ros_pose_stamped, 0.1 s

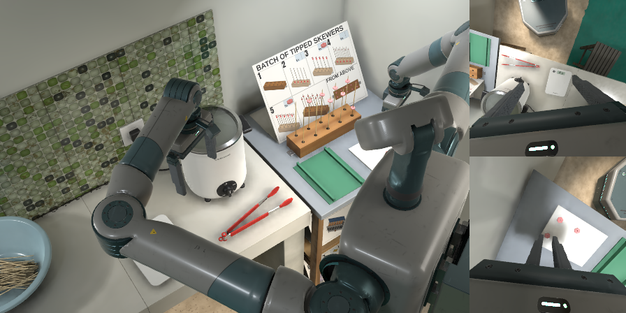R 301 -774 48, 0 1 -100, 7 100 1, 23. L 577 -38 411, 0 0 -100, 0 100 0, 128. Base. Camera -92 690 1518, 41 -54 -74, -85 -53 -8
right_pose: {position: {x: 0.3013, y: -0.7736, z: 0.0477}, orientation: {x: 0.033, y: 0.999, z: 0.004, w: 0.000}}
right_gripper: {position: 0.0233}
left_pose: {position: {x: 0.5769, y: -0.0381, z: 0.4110}, orientation: {x: 0.000, y: -1.000, z: -0.001, w: 0.001}}
left_gripper: {position: 0.1280}
base: {forward: 0.0000, left: 0.0000, turn_left: 0.000}

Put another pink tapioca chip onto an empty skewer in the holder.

right_pose: {position: {x: 0.3000, y: -0.7746, z: 0.0452}, orientation: {x: 0.029, y: 1.000, z: 0.001, w: 0.000}}
left_pose: {position: {x: 0.5771, y: -0.0377, z: 0.4107}, orientation: {x: 0.000, y: -1.000, z: -0.001, w: 0.001}}
